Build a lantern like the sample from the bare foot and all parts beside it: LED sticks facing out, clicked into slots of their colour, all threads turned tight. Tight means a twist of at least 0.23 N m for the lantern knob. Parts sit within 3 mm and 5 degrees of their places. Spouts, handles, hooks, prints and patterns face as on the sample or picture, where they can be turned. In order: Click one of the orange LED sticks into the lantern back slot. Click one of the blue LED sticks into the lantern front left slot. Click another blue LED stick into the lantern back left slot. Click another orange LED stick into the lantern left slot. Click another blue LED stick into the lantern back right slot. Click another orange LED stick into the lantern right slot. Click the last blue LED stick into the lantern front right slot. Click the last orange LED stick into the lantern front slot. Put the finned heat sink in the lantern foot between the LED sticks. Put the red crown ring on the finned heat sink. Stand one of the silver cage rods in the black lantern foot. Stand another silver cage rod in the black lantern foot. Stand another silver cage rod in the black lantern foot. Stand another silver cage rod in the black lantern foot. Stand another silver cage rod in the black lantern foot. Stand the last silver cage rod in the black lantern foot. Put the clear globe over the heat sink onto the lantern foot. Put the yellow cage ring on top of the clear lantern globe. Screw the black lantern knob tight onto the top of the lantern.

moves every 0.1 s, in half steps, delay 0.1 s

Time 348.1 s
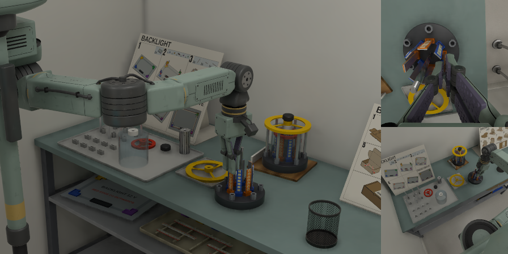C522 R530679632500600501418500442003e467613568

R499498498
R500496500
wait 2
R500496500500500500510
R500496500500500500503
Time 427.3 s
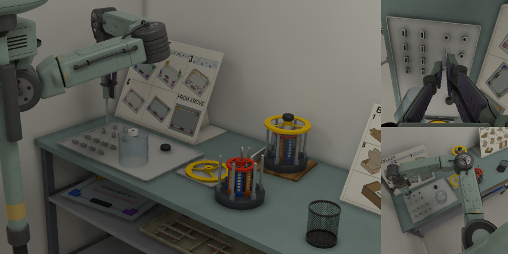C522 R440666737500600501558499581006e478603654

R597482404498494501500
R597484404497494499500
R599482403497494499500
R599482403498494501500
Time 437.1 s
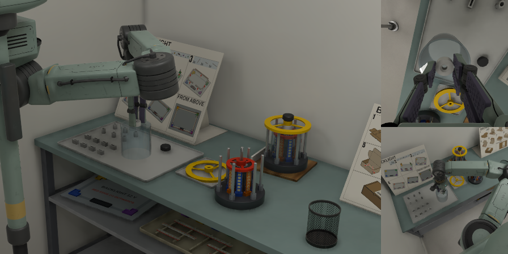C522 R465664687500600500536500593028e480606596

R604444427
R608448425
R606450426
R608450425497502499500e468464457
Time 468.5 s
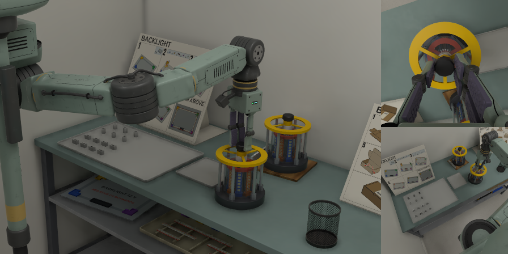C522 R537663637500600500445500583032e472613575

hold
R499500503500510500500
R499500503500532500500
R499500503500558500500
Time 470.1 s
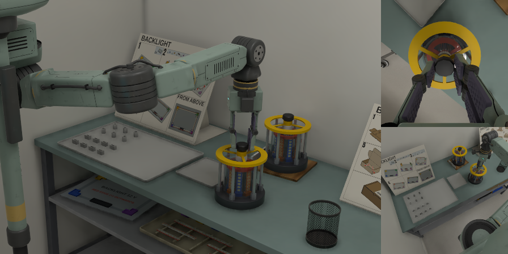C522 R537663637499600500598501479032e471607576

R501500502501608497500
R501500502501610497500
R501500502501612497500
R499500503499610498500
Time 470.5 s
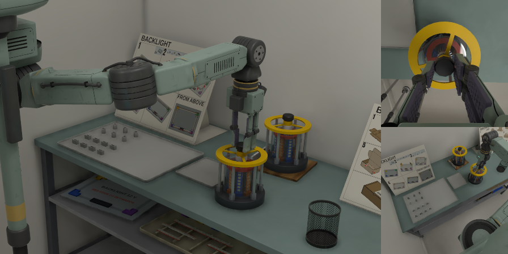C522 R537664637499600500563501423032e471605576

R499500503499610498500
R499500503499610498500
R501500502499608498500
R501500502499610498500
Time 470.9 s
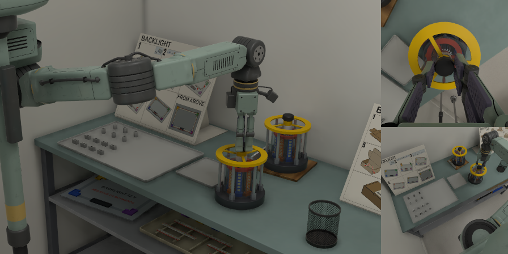C522 R537664637500600501482501402032e470602576

R501500502497610499500
R499500503497610499500e497486503
R499500503499610498500
R501500502500608500500
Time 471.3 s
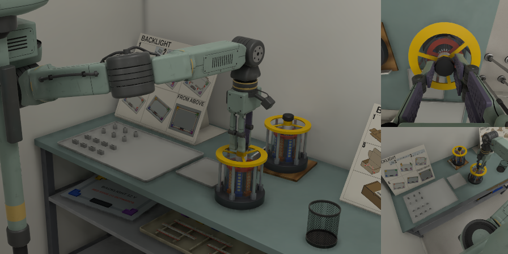C522 R537664637500600500419501442032e469599576

R501500502500610500500
R499500503500608500500
R499500503500610500500
R499500503500602500500
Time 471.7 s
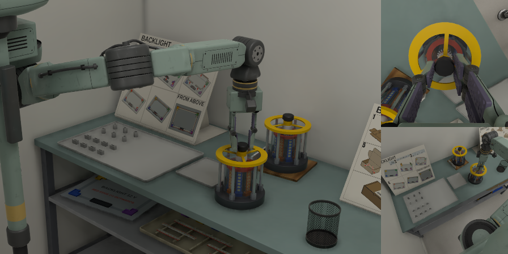C522 R537664637500600500400500505032e469595578

R498500501500582500500
R499500503500560500500
R499500503500532500500
hold
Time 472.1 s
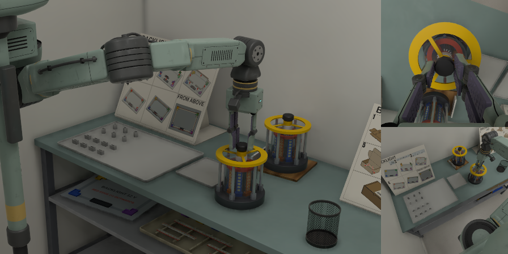C522 R537664637500600500412500548032e468592579

hold
R499500503500498500510
hold
hold
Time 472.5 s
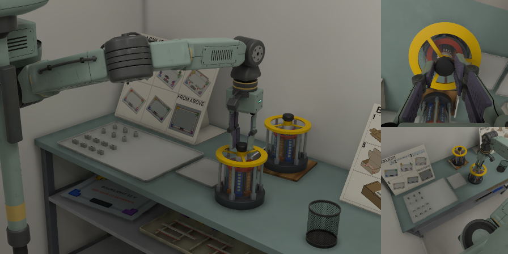C522 R537664637500600500412500548036e468592579

hold
hold
R501500497500482500500
R501500497500458500500
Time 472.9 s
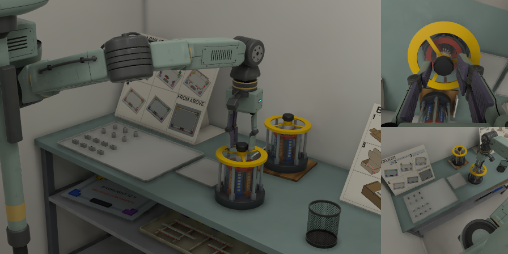C522 R536664637500600500410500544042e468592579

R500500500500428500500
R500500500500406500500
R500500500500394500500
R500500500500394500500
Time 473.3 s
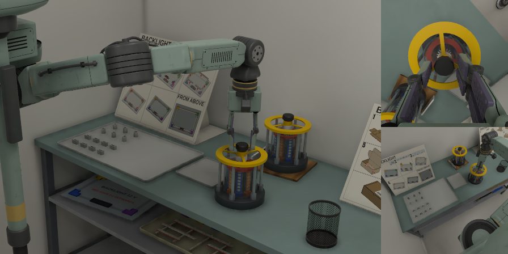C522 R537664637500600500401500485042e469596577

R500500500498392501500
R500502500498390501500
R500500500500392500500e504524494
R499500498500390500500
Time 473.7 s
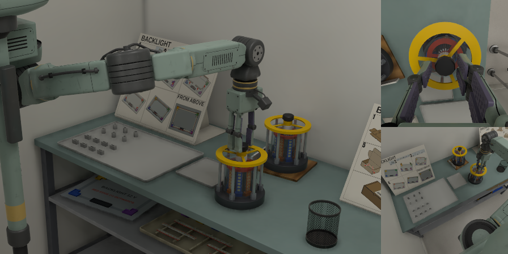C522 R537664637500600500439500421042e470600577

R500500500500392500500
R500500500498392501500
R500500500498390501500
R500500500500390500500
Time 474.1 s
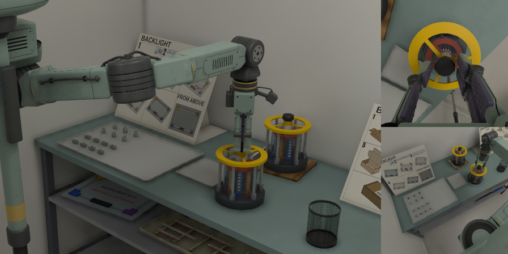C522 R537664637500600500511500401042e470603576

R500500500501390502500
R500502500500390500500
R500500500500392500500
R500500500498390501500
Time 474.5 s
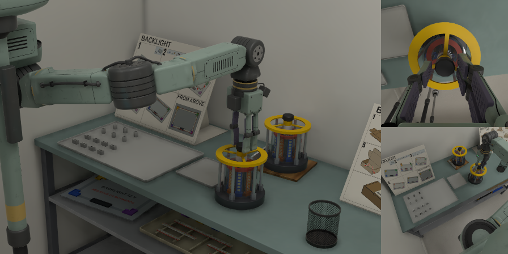C522 R537664637500600500583500444042e470606575

R500500500498392501500
R500502500500392500500
R500500500500392500500
R500500500500390500500
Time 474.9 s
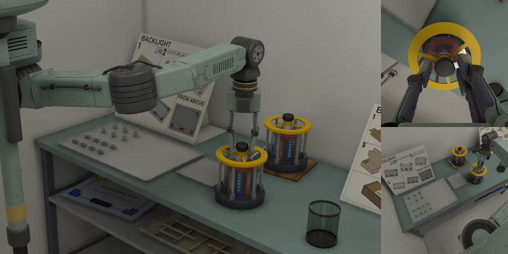C522 R537664637500600500600500508042e471608575

R501500502500392500500
R500500500498390501500
R500500500498390501500
R500500500498392501500
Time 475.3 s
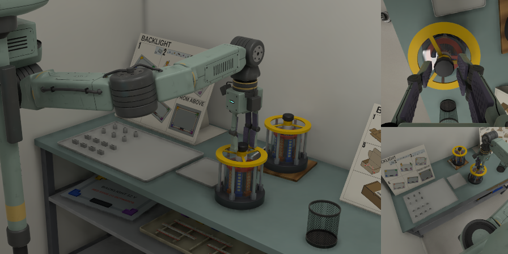C522 R537664637500600500566500575042e471610575

R500500500500392500500
R500500500500392500500
R500500500500392500500
R500500500498392501500
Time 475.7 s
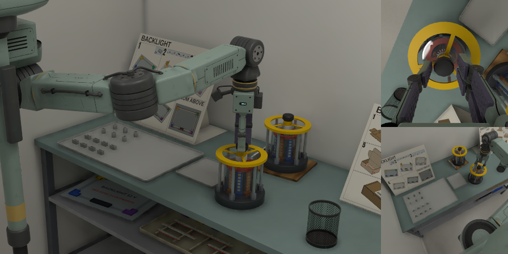C522 R537664637500600500496500600042e471611575

R500500500498406501500
R500500500500428500500
R500500500500456500500
R500500500500482500500
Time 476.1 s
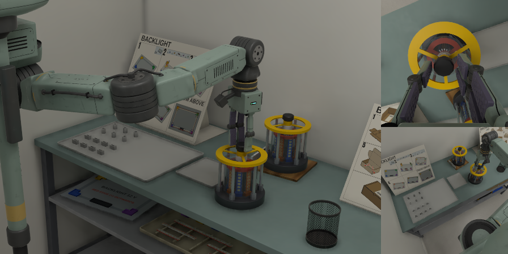C522 R537664637500600500445500584042e471612575

hold
hold
R500500500500500500481
hold
hold
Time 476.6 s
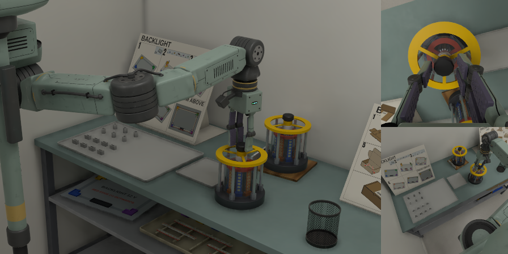C522 R537664637500600500444500583034e472612575

hold
hold
hold
hold
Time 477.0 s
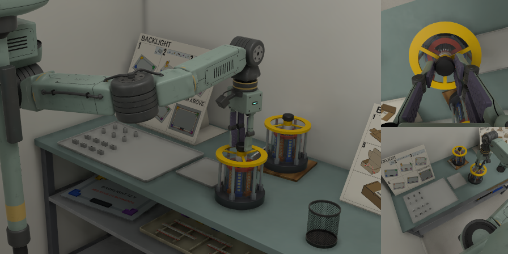C522 R537664637500600500444500583032e472612575

hold
R498500501501510502500
R498500501500530500500
R498500501500556500500
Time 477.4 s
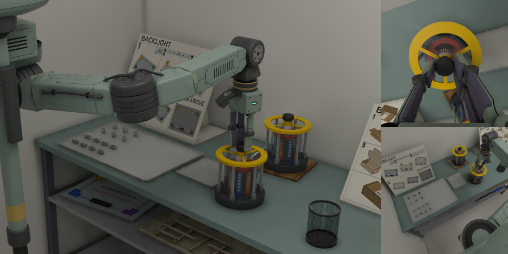C522 R537664637500600500451501587032e471612575

R499500503500584500500e500504500
R499500503502600499500
R499500503502610499500
R499500503502608499500
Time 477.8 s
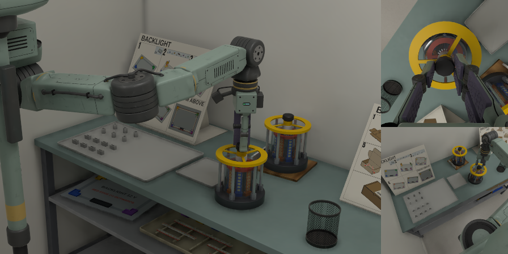C522 R537664637500600499514501599032e472612575

R499500503502612499500
R499500503502610499500
R499500503502612499500
R499500503501610497500
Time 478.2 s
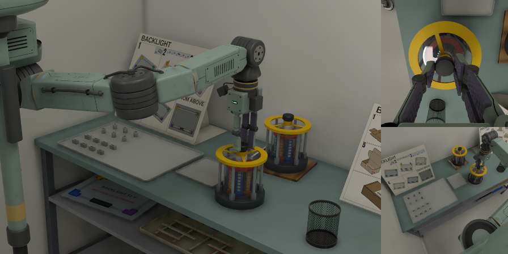C522 R537664637499600499579501561032e472610576

R499500503501610497500
R499500503501608497500
R499500503501610497500
R501500502501610497500
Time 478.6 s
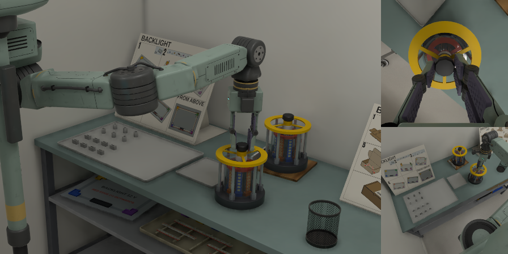C522 R537664637499600500599501488032e471608576

R501500502500608496500
R501500502500610496500
R501500502499610496500
R501500502499612496500
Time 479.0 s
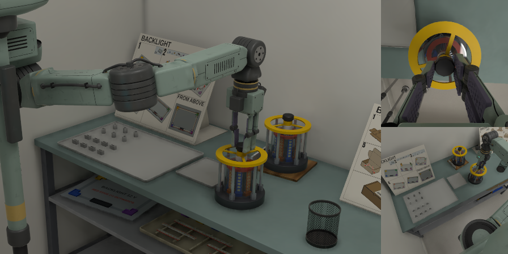C522 R536664637499600500564501423032e471606576

R501500502499610496500
R501500502499606496500
R501500502497608499500
R501500502497610499500
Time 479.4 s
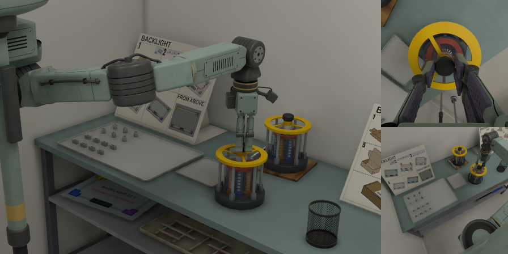C522 R536664637500600501492501400032e470603576

R501500502497610499500
R500500500497608499500
R500500500498608501500
R500500500498608501500
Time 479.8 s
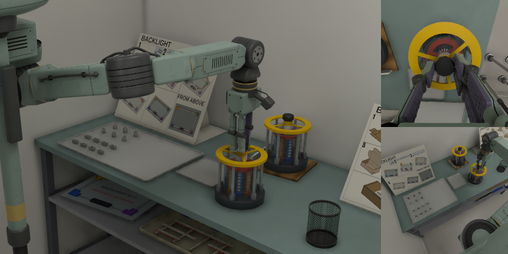C522 R537664637500600501419501441032e469599576

R500500500498610501500
R500500500500608500500e501486508
R500500500500608500500
R498500501500602500500
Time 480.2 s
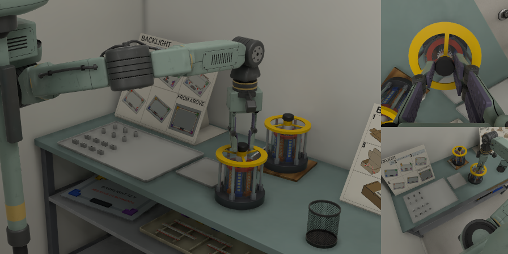C522 R537664637501600500400501504032e469596577

R498500501500586500500
R498500501500560500500
R498500501500530500500
hold
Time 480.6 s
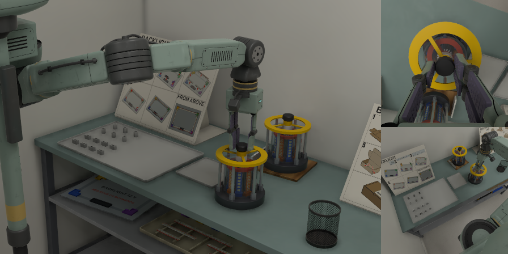C522 R537664637500600500412500548032e468593578

hold
R498500501500498500510
hold
hold
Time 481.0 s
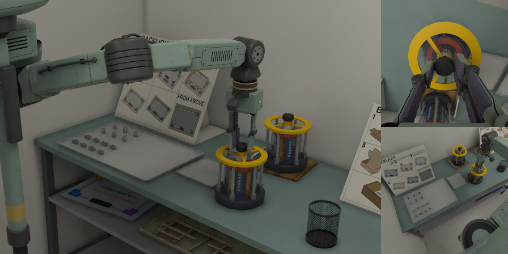C522 R536664637500600500412500548039e468593578

hold
hold
R500500500500482500500
R500500500500456500500
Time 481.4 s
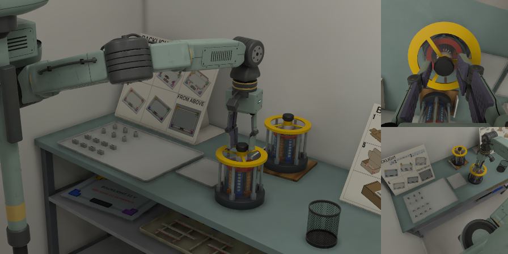C522 R537664637500600500408500540042e468593578

R500500500500428500500
R500500500500406500500
R500500500498394501500
R500500500498390501500
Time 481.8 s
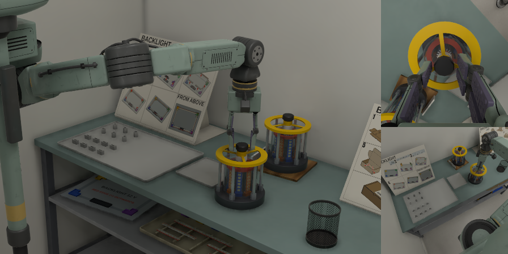C522 R536664637500600500403500475042e469596577

R500500500501392502500
R502500499500394500500
R500500500500390500500
R500500500500392500500
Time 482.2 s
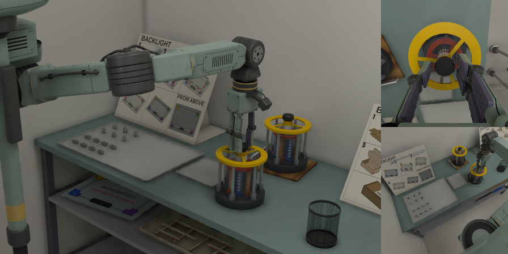C522 R537664637500600500440500420042e470600576

R500500500498392501500e506524498
R500502500498390501500
R500500500500390500500
R500500500500392500500
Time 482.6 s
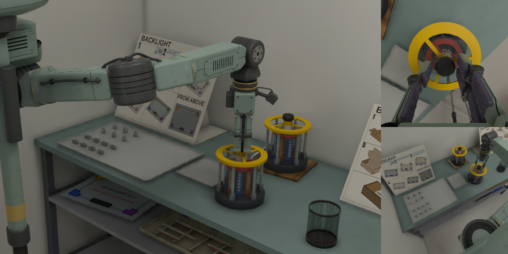C522 R537664637500600500512500401042e470604576

R500500500500392500500
R500502500500390500500
R500500500500390500500
R500500500498392501500
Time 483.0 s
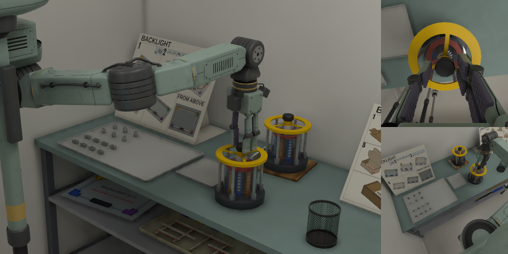C522 R537664637500600500578500437042e471607575

R500500500498392501500
R500500500500392500500
R500500500500392500500
R500500500500392500500
